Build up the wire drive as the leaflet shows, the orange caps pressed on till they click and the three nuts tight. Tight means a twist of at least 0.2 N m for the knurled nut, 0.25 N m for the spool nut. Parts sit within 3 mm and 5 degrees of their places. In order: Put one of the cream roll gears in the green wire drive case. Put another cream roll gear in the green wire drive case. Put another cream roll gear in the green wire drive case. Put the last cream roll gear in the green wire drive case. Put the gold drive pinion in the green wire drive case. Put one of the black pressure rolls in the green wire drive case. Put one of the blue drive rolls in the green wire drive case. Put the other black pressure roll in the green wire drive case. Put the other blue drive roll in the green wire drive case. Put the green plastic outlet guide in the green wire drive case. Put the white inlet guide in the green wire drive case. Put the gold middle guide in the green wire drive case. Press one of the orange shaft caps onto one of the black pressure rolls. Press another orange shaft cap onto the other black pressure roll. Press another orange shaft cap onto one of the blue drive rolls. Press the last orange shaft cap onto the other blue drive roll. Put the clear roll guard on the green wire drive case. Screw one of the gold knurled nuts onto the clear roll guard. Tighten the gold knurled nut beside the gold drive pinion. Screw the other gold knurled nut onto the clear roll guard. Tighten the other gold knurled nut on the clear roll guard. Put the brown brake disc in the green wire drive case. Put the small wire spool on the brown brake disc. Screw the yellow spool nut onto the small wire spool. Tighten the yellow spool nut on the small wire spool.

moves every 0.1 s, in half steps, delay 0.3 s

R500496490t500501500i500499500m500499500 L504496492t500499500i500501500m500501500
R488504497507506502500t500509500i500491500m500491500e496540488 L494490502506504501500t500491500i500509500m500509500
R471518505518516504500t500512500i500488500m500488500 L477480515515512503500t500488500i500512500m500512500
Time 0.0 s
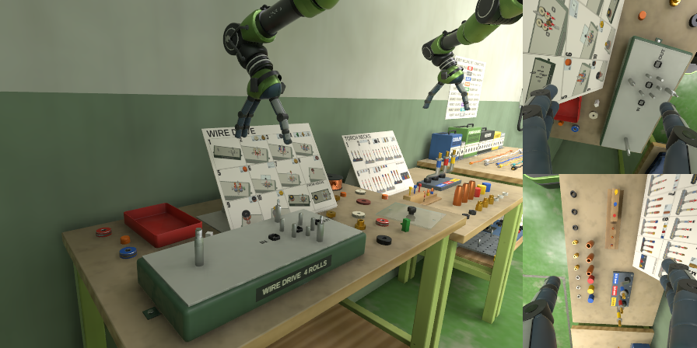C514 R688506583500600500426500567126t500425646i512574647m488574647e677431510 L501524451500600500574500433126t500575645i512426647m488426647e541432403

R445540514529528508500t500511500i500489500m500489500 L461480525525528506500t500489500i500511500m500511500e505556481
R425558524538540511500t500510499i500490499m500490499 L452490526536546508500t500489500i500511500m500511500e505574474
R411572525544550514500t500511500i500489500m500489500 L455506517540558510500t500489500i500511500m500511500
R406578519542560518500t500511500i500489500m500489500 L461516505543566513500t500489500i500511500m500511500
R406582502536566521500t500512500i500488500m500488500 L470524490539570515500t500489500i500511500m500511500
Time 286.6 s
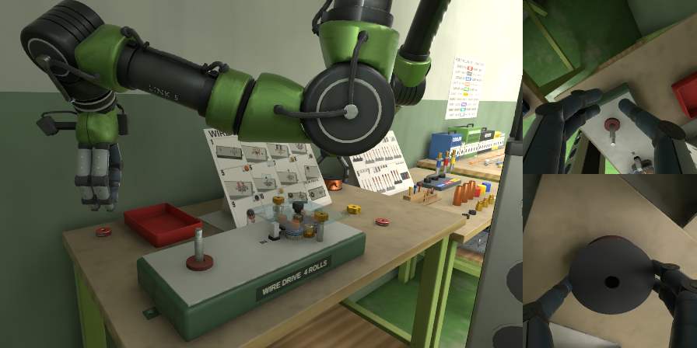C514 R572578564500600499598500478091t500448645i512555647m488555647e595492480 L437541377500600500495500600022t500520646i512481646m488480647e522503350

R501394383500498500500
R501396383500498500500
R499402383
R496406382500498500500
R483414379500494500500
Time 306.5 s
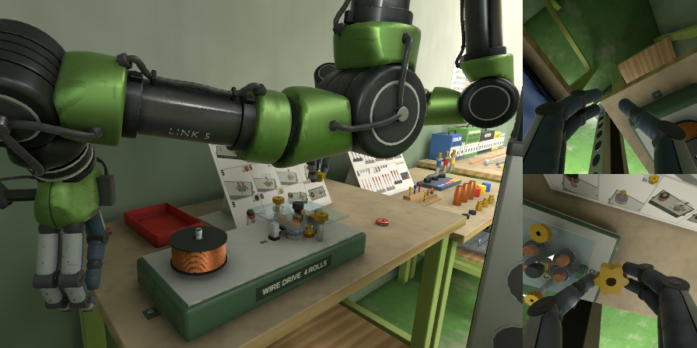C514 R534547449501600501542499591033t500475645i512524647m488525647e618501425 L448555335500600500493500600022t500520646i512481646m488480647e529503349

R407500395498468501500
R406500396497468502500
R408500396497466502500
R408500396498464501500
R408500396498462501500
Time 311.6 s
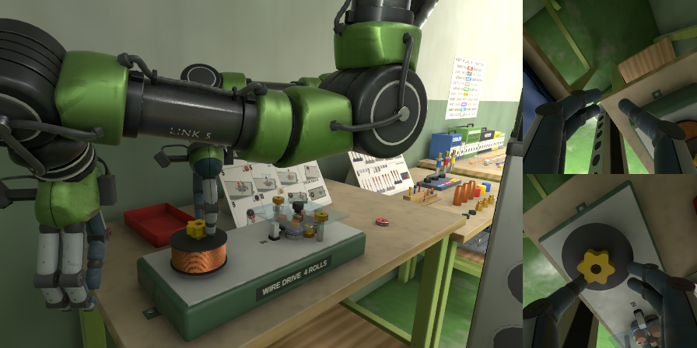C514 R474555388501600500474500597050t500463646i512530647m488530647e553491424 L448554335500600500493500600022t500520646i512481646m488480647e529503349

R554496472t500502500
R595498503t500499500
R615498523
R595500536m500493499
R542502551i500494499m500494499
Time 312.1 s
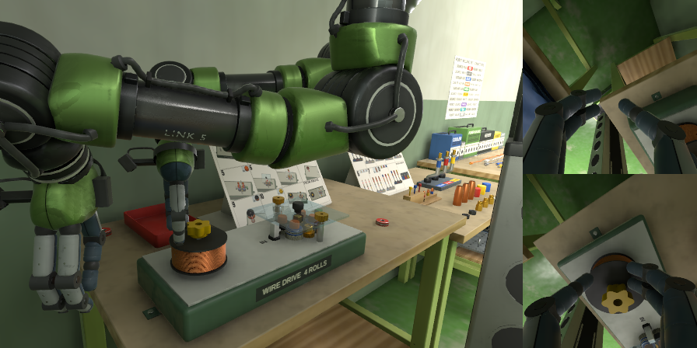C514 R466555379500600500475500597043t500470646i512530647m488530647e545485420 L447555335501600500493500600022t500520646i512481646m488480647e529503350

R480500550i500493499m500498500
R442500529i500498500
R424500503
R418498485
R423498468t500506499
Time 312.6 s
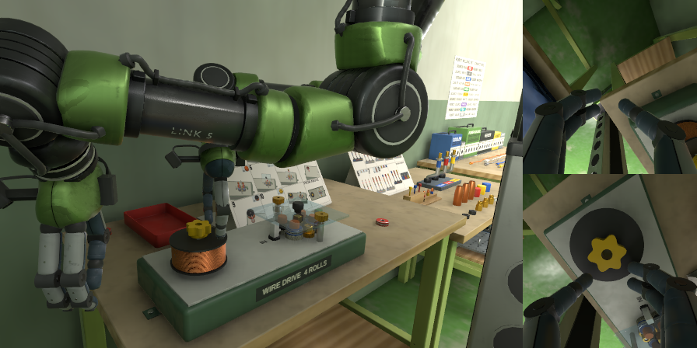C514 R479555387499600500475500597044t500469646i512530647m488530647e559494425 L448554335500600500492500600022t500520646i512481646m488480647e529503349

R452498446t500510499
R502498443t500506499
R554496469t500501500
R594498501
R614498524
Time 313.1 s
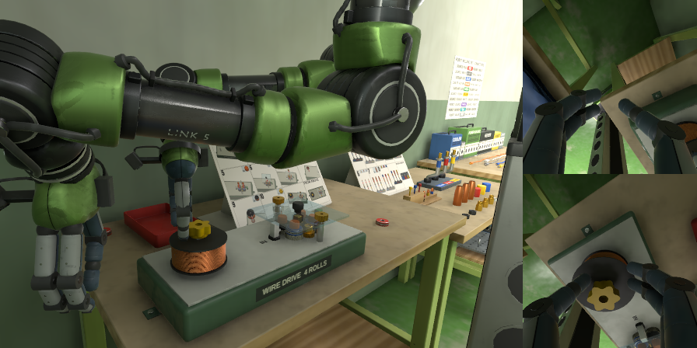C514 R464555383500600500475500597045t500468646i512530647m488530647e542483421 L447555335500600500492500600022t500520646i512481646m488480647e529503349

R596500537
R543502553i500494499m500493499
R482500549i500493499m500498500
R443500528i500498499
R424500503m500501500
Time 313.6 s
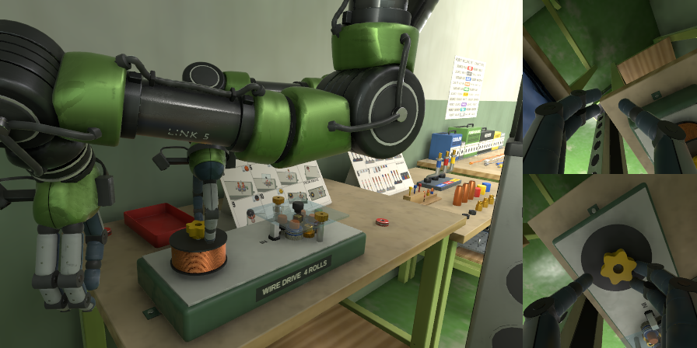C514 R479555382499600500474500597047t500469646i512536648m488531647e558493423 L448555335500600500492500600022t500520646i512481646m488480647e529503350

R416498486
R424498470
R452498446t500510499
R503498445t500505499
R554498469t500501500
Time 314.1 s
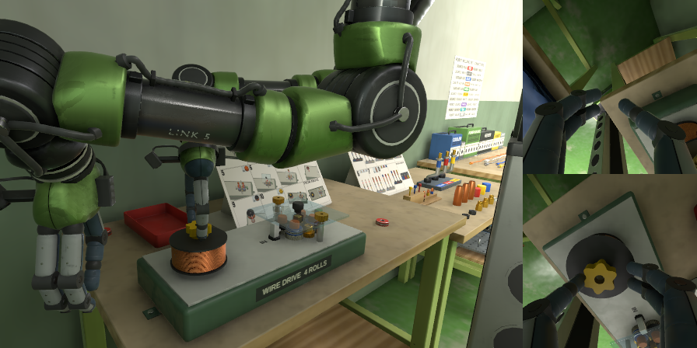C514 R470555386500600499474501597052t500461646i512529646m488530647e549488423 L448555335500600500492500600022t500520646i512481646m488480647e529503349

R594498501
R613500522
R593500537m500492499
R543502553
R483500551i500493500m500498500
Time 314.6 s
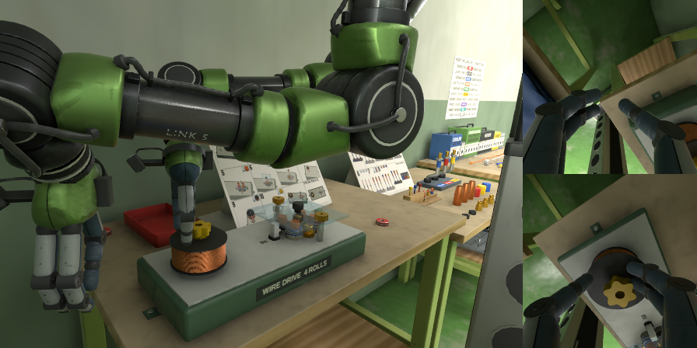C514 R469555380499600500475500597047t500470646i512530646m488537648e549488421 L447555335500600500493500600022t500520646i512481646m488480647e529503350

R443500528i500498500
R426500501
R415498484
R423496468t500506499
R452498446t500510499
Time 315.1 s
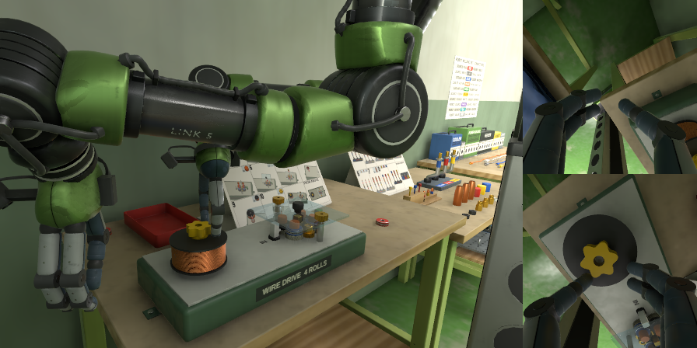C514 R477555388499600500475500597044t500469646i512530647m488530647e556492425 L448555335500600500492500600022t500520646i512481646m488480647e529503349

R484498439t500505499
R500498454t500501500
Rt500499500
hold
hold
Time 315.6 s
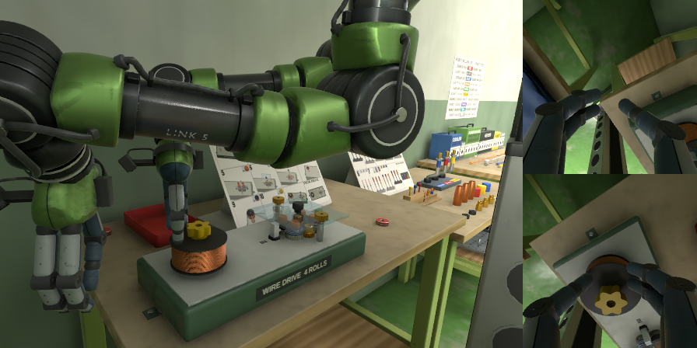C514 R463555380500600500475500597043t500470645i512530646m488530647e541482419 L447555335500600500492500600022t500520646i512481646m488480647e529503349

R501498502
R501498502
hold
hold
R506496501
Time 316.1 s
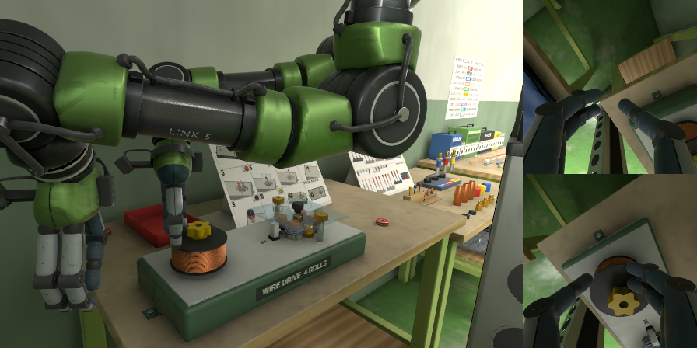C514 R464555377500600500475500597044t500469645i512530646m488530647e541482418 L448555335500600500492500600022t500520646i512481646m488480647e529503350

hold
hold
hold
R538500511
R574500521
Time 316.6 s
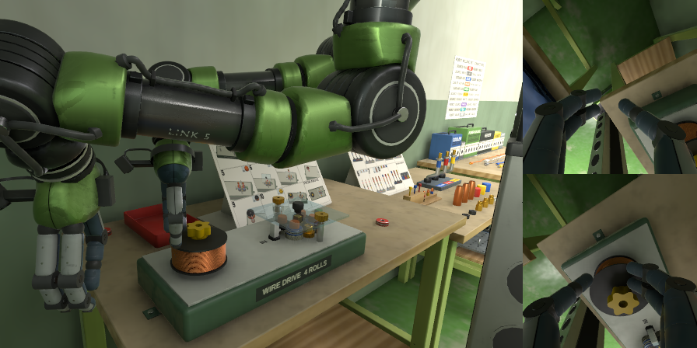C514 R464555377500600500475500597044t500469645i512530646m488530647e541482418 L448555335500600500492500600022t500520646i512481646m488480647e529503350

R606500530
R614500534m500495499
R571498547m500491498
R517500555i500493499m500497499
R460500540
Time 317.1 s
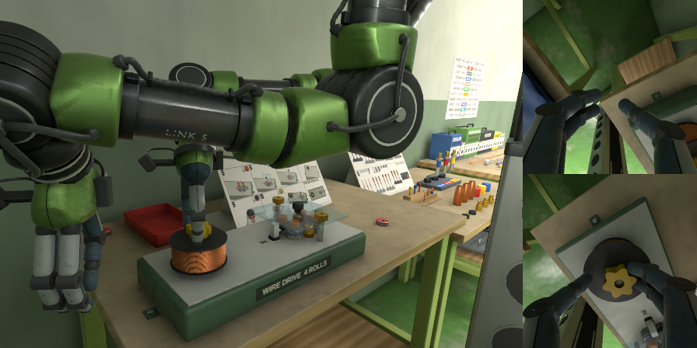C514 R474555381499600500474500597048t500469645i512534647m488535648e551489421 L447555335500600500492500600022t500520646i512481646m488480647e529503350

R433502514i500499500
R417500490m500501500
R415498477
R436498459t500509499
R474498442t500509499
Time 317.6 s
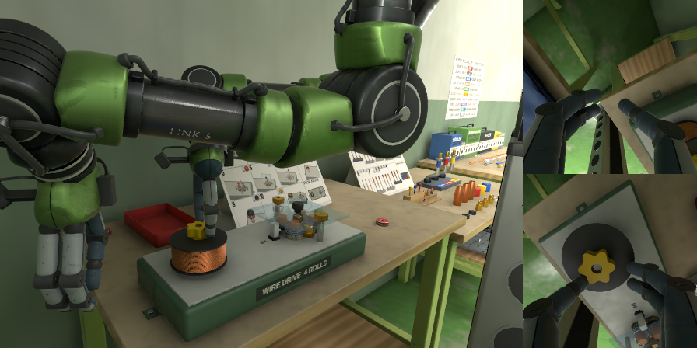C514 R474555387500600499474501597049t500463646i512530646m488529646e554492425 L448555335500600500492500600022t500520646i512481646m488480647e529503349

R529498455t500503499
R576498485t500501500
R607498514t500499500
R613498530
R568500546m500492499
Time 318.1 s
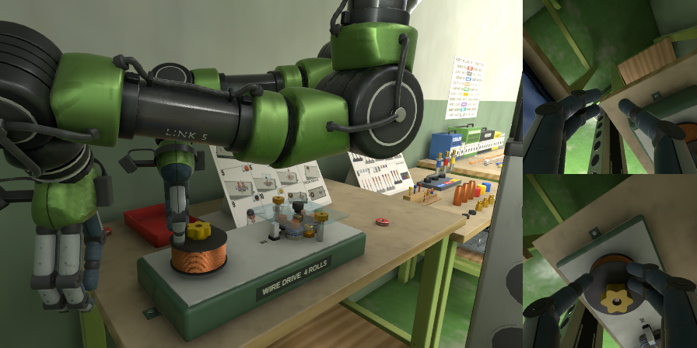C514 R466555379500600500475500597043t500470645i512530646m488530646e543483420 L447555335500600500493500600022t500520646i512481646m488480647e529503350

R512500556i500492499m500497500
R458500540i500496499
R433500514i500499500
R420500491
R416496479
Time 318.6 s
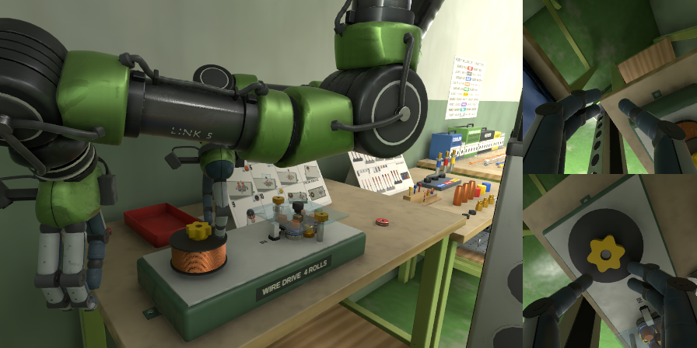C514 R479555387499600500475500597044t500469645i512530647m488530646e559494425 L448554335500600500492500600022t500520646i512481646m488480647e529503350

R436498459t500509499
R474498442t500509499
R529498455t500503500
R575498486t500500501
R607498514
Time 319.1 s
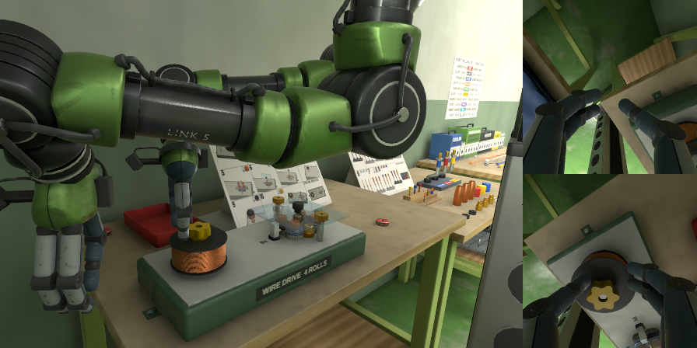C514 R464556383500600500475500597045t500468645i512530647m488530646e543484422 L447555335500600500492500600022t500520646i512481646m488480647e529503349

R612500528t500499500
R570500545m500492499
R512500556i500493499m500497500
R459498542m500499500
R431500515i500499500
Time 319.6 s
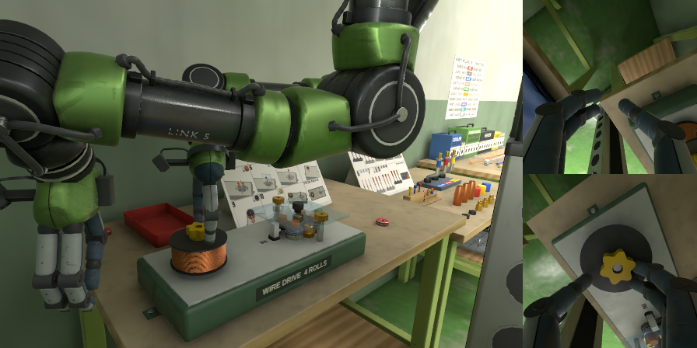C514 R479555382499600500475500597047t500469646i512535647m488531647e556492423 L448555335500600500492500600022t500520646i512481646m488480647e529503350

R420500491
R415498477
R436498459t500510499
R472498441t500510499
R529498455t500503500
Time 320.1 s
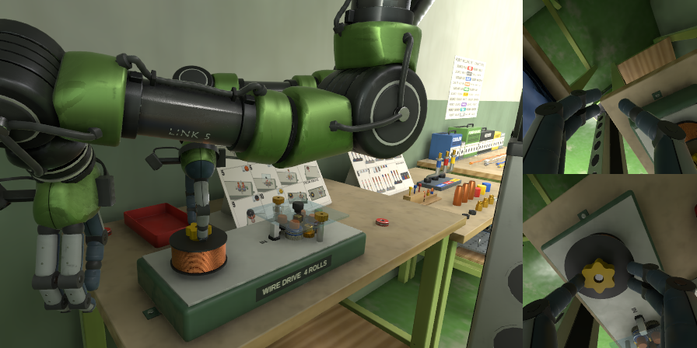C514 R471556386500600499474501597053t500460646i512530647m488529647e551490424 L448555335500600500492500600022t500520646i512481646m488480647e529503349

R575496486
R607498514t500498500
R613498527
R566498527t500499500m500492499
R511500524i500492499
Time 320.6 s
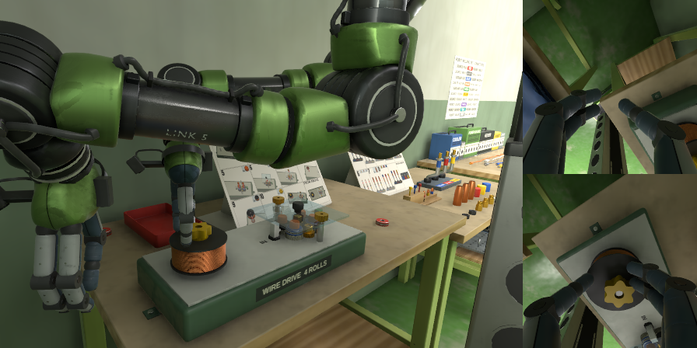C514 R469555380499600500475500597046t500470645i512530647m488536647e546486420 L447555335500600500493500600022t500520646i512481646m488480647e529503350

R461500512m500499500
R447504500i500499500
R460502493
hold
hold
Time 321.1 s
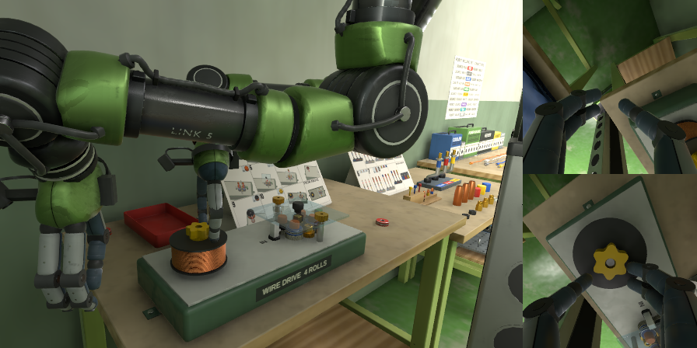C514 R476556384499600500475500597044t500469645i512529647m488529647e556493424 L448555335500600500492500600022t500520646i512481646m488480647e529503349

hold
hold
hold
hold
hold
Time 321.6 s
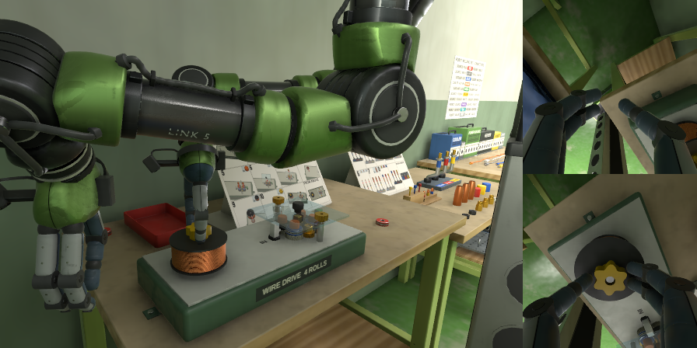C514 R472556383500600500475500597044t500469645i512530647m488529647e551490423 L448555335500600500492500600022t500520646i512481646m488480647e529503350

R500500500
hold
hold
hold
hold
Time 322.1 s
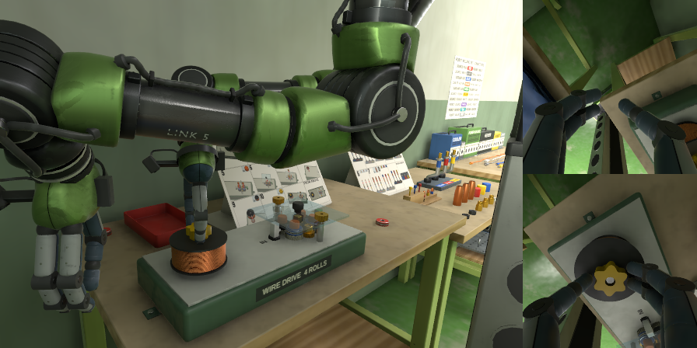C514 R472556383500600500475500597044t500469645i512530647m488529647e551489422 L447555335500600500492500600022t500520646i512481646m488480647e529503349

hold
Rt500505500i500495500m500495500
hold
Ri500495500m500495500
Rt500499500i500495500m500495500
Rt500499500i500495500m500499500
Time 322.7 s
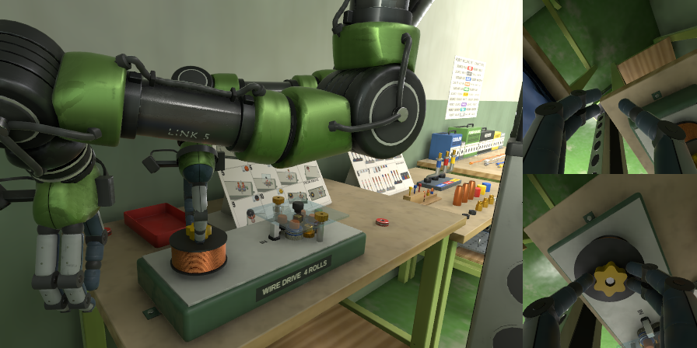C514 R472556383500600500475500597040t500471645i512528647m488528647e551489422 L448555335500600500492500600022t500520646i512481646m488480647e529503349

Rt500501500i500499500
Rt500510498i500493498m500493498
Rt500519494i500487496m500486496
Ri500486495
Rt500518494i500485495m500485496
R503498500500506500500m500485495
R503496500500520500500t500518494
R503496500500532500500t500521492i500483494m500483494
